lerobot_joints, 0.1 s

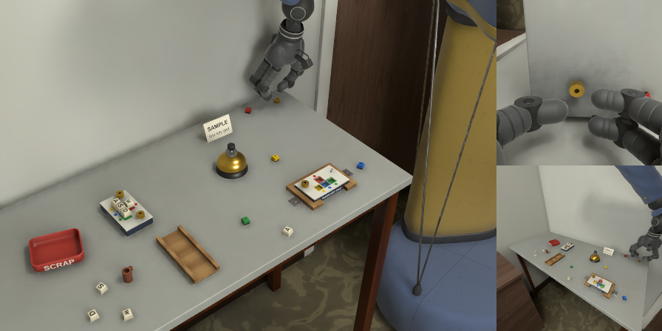R joints 113 66 115 136 42 -35 138, -72 -635 31, -12 -17 -98, 57 -82 7, 20, tips 0 -22 159, 15 21 160, -15 20 160. Torso joints 785. Camera 1293 -825 919, -77 7 -64, 9 100 0
{"j1.pos": 113.2, "j2.pos": 66.3, "j3.pos": 115.1, "j4.pos": 136.1, "j5.pos": 42.2, "j6.pos": -35.2, "j7.pos": 137.8, "grip.pos": 13, "thumb_x.pos": 0.0, "thumb_y.pos": -22.4, "thumb_z.pos": 158.9, "index_x.pos": 15.2, "index_y.pos": 20.8, "index_z.pos": 160.2, "middle_x.pos": -15.2, "middle_y.pos": 20.2, "middle_z.pos": 159.9, "t1.pos": 785.2}

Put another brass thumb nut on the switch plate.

{"j1.pos": 113.1, "j2.pos": 66.9, "j3.pos": 115.9, "j4.pos": 135.6, "j5.pos": 41.4, "j6.pos": -35.5, "j7.pos": 138.0, "grip.pos": 13, "thumb_x.pos": 0.0, "thumb_y.pos": -22.4, "thumb_z.pos": 158.9, "index_x.pos": 15.2, "index_y.pos": 20.9, "index_z.pos": 160.1, "middle_x.pos": -15.2, "middle_y.pos": 20.5, "middle_z.pos": 160.0, "t1.pos": 785.2}
